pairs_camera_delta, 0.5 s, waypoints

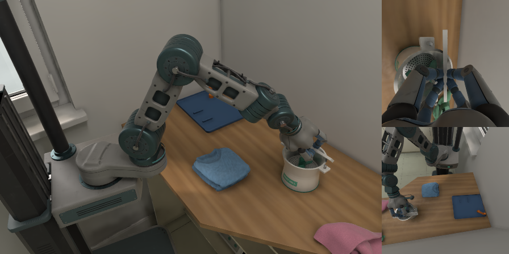R 381 62 960, 60 39 69, 79 -24 -56, 11, tips 0 -16 156, 15 0 156, 0 15 157, -15 0 157. Base. Camera 793, -8 -79 -60

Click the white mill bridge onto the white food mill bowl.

position x=+0 y=+1 z=+1 rotation rx=+0.0 ry=-0.1 rz=+0.2 grip=+29 thumb thumb_x=+0 thumb_y=-17 thumb_z=+0 index index_x=+17 index_y=+0 index_z=+0 middle middle_x=+0 middle_y=+18 middle_z=+0 ring ring_x=-17 ring_y=+0 ring_z=-1 | base forward=+0 left=+0 turn_left=+0.0
